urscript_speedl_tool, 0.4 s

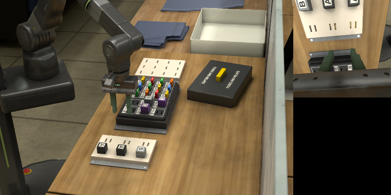R -116 847 1401, 0 100 0, -97 0 22, 39. Base. Camera 963, -2 50 87, 100 4 0

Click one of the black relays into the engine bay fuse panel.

speedl(in_tool([0.216, 0.073, 0.042, 0.00, 0.00, 0.00]), a=5)
rq_move(165)
set_base([0.000, 0.000, 0.000])
